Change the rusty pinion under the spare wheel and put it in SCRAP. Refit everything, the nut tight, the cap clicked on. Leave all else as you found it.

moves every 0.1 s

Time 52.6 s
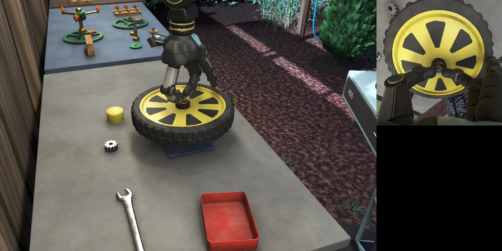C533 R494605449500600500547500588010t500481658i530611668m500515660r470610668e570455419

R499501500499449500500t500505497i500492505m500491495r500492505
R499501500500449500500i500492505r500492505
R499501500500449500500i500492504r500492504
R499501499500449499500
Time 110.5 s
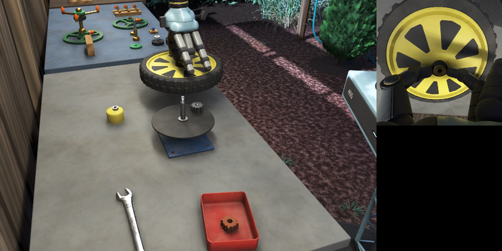C533 R491604513502600496548495412030t500473659i530624657m500526662r470626656e579468488

R502465465
R502469461
R503475458
R502480456
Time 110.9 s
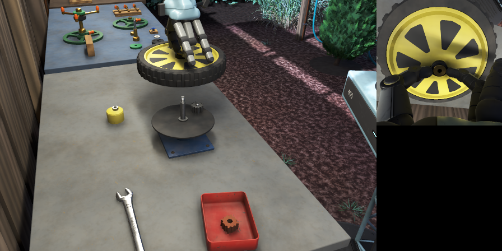C533 R492592497502600496548496413030t500473659i530624657m500526662r470626656e584460478

R503485454
R502488453
R502490453
R503493452
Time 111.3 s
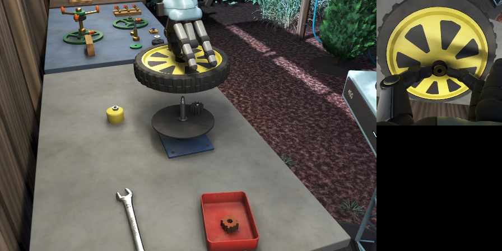C533 R492588478502600496548496412030t500473659i530624657m500526662r470626656e586455468

R503494452
R503496452
R503498455
R502500459
